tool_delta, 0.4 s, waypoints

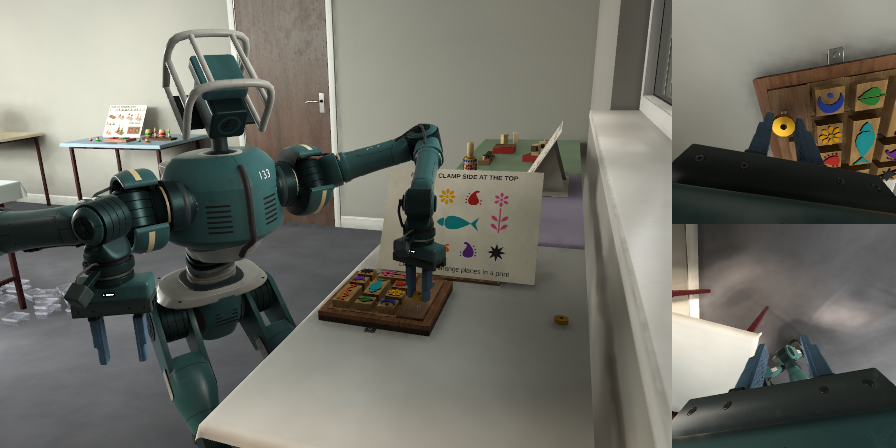R -339 412 745, -1 100 0, -99 -1 -12, 46. L 163 508 1136, -1 100 0, -70 -1 71, 29. Base. Camera 580, -1 29 96, 100 4 0

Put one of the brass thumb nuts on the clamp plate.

R500500500500500500500 L501500510500500500489 B500500500
